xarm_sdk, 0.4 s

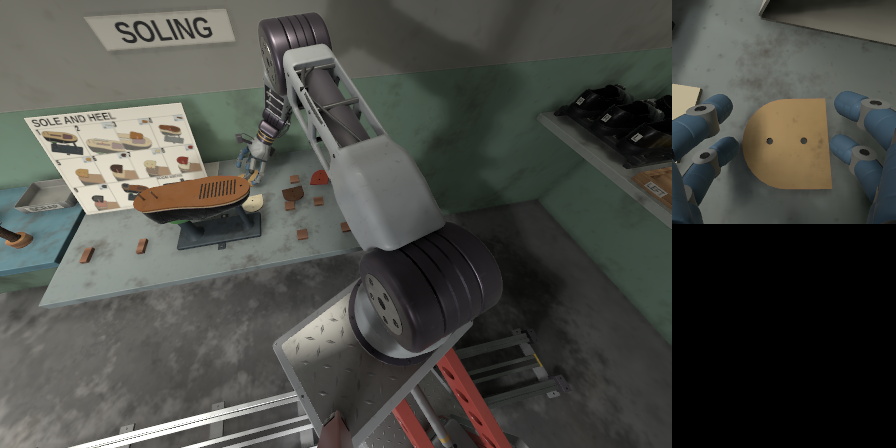R 960 42 39, 10 66 -75, 99 -16 0, 73, tips 18 -45 147, 18 45 147, -18 44 147, -18 -45 147. Base. Camera 241 148 644, 45 -33 -83, -60 -80 0
arm.set_servo_cartesian([960.2, 41.8, 38.9, -179.8, -41.7, 80.7])
arm.set_gripper_position(493)
arm.move_thumb(18.5, -44.6, 146.8)
arm.move_index(18.4, 44.5, 146.7)
arm.move_middle(-18.4, 44.2, 146.8)
arm.move_ring(-18.4, -44.6, 146.9)
base.move(0.0, 0.0, 0.0)

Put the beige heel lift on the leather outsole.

arm.set_servo_cartesian([961.0, 41.9, 28.0, -179.9, -41.7, 80.7])
arm.set_gripper_position(497)
arm.move_thumb(18.5, -44.4, 146.8)
arm.move_index(18.4, 44.9, 146.7)
arm.move_middle(-18.4, 45.2, 146.9)
arm.move_ring(-18.4, -45.0, 146.9)
